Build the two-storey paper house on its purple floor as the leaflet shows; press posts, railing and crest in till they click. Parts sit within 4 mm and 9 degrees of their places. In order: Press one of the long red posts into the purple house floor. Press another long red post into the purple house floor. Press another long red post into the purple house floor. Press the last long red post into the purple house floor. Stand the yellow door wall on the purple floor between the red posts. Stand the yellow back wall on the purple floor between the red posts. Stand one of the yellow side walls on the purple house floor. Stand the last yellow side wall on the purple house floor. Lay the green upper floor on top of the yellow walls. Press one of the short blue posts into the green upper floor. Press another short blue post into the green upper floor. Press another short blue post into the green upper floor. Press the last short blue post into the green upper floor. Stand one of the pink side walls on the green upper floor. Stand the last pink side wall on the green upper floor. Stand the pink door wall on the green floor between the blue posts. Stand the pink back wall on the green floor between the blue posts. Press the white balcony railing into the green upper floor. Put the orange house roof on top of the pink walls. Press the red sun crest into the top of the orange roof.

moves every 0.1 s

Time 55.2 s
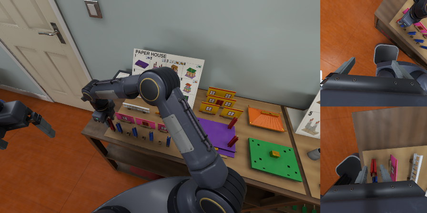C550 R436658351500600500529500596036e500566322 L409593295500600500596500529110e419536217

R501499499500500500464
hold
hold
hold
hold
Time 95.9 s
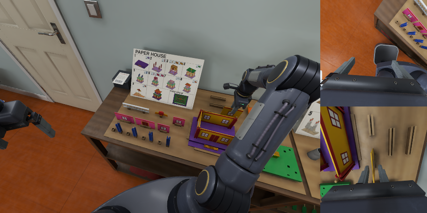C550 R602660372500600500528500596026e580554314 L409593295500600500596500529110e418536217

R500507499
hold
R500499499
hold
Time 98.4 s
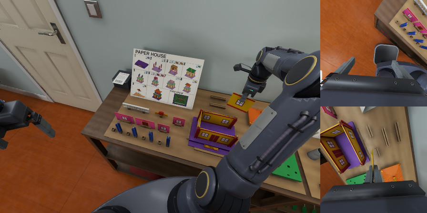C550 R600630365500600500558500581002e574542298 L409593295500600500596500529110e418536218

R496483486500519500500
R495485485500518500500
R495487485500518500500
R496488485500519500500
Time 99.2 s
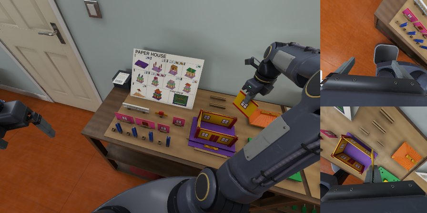C550 R597620354500600500592500540002e571536284 L409593295500600500596500529110e418536218

R496494486500518500500
R496495486500519500500
R496496486500519500500
R496498485500519501500
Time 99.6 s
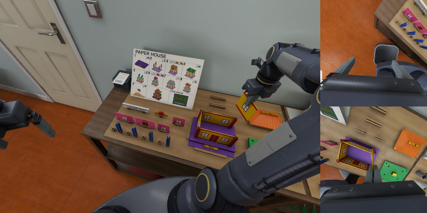C550 R595619348500600500599500513002e570534279 L409593295500600500596500529110e418536218

R496500485500518501500
R496502485500518500500
R495504485500519500500
R495509487500518500500
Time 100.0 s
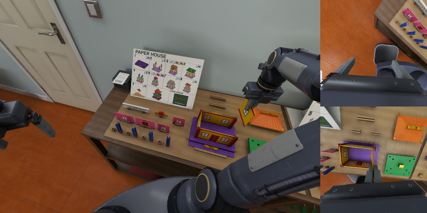C550 R593619343500600500599500486002e570534273 L409593295500600500596500529110e418536218

R497517488500515500500
R498520491500510500500
R499518496500505500500
R500512499
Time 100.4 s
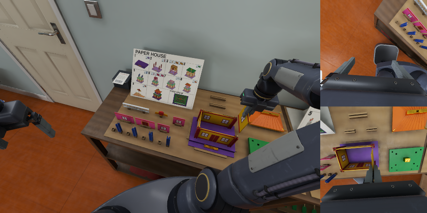C550 R592627339500600500596500471002e570533273 L409593295500600500596500529110e418536218

R500506499
hold
hold
hold
R501501499
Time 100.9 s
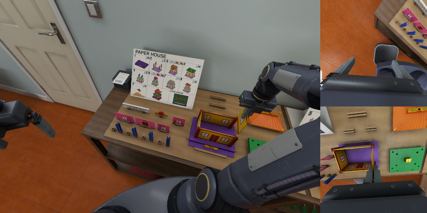C550 R592629339500600500596500471002e570534274 L409593295500600500596500529110e418536218

R501504499
R500509499
R500512499
R500513499
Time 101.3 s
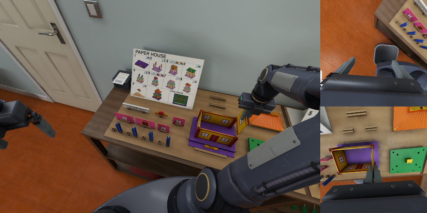C550 R593632339500600500596500471002e570534275 L409593295500600500596500529110e418536218

R500513499
R500516500
R500522500
R500534499
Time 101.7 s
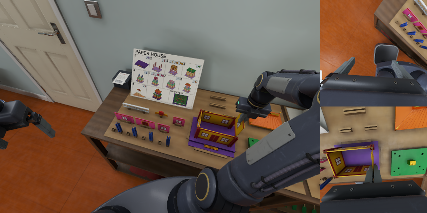C550 R593639339500600500596500471002e571535280 L409593295500600500596500529110e418536218

R500543499
R500537499
R500527499
R499516499
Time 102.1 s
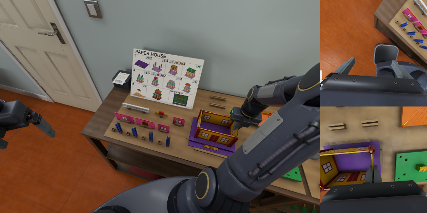C550 R593655339500600500596500471002e573538290 L409593295500600500596500529110e418536218

R500509499
R500503499
hold
hold
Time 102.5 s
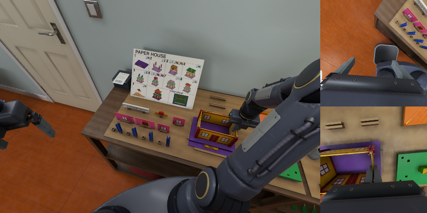C550 R592657339500600500596500471002e573539292 L409593295500600500596500529110e418536218

R500500500500500500540
R500500500500500500540
R500500499500500500540
R500500499500500500540
R500499499500500500531
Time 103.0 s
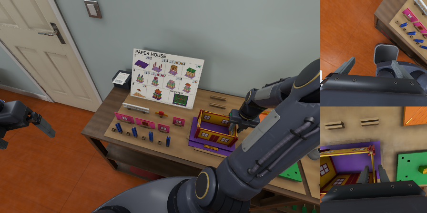C550 R592657339500600500596500471035e573539292 L409593295500600500596500529110e418536218

hold
hold
hold
R500495499
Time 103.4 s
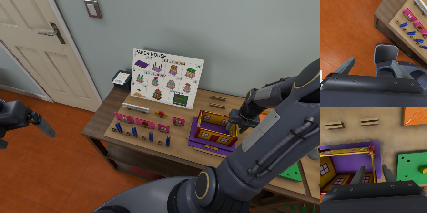C550 R592657339500600500596500471052e573539292 L409593295500600500596500529110e418536218

R500487499
R502476498
R504466497
R514468492
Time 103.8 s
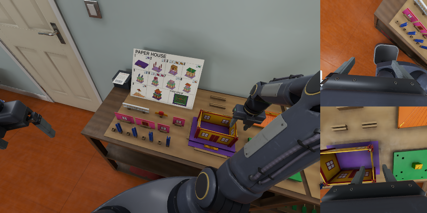C550 R594646338500600500596500471052e572536286 L409593295500600500596500529110e418536218

R529481482
R540497476
R543506474
R544512474
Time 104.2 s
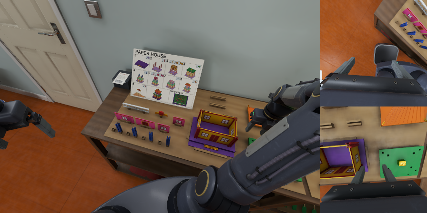C550 R610646329500600500596500471052e572536282 L409593295500600500596500529110e418536218

R542515474
R541517476
R541519476
R539521477
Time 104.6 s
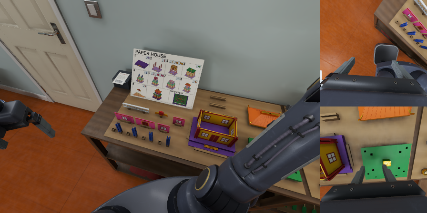C550 R627653319499600500596500471052e578540289 L409593295500600500596500529110e418536218

R534521479
R525519484
R515515490
R507509495
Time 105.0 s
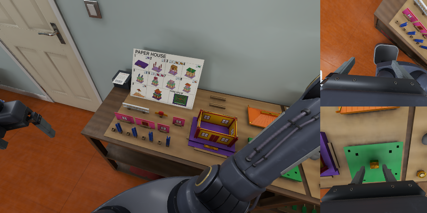C550 R636661314499600500596500471052e585546294 L409593295500600500596500529110e418536218

R502504498
hold
hold
hold
R500504499
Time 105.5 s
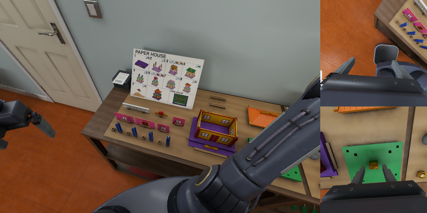C550 R637661313500600500596500471052e585547295 L409593295500600500596500529110e418536218

R499509499
R499515499
R499517500
R499515500
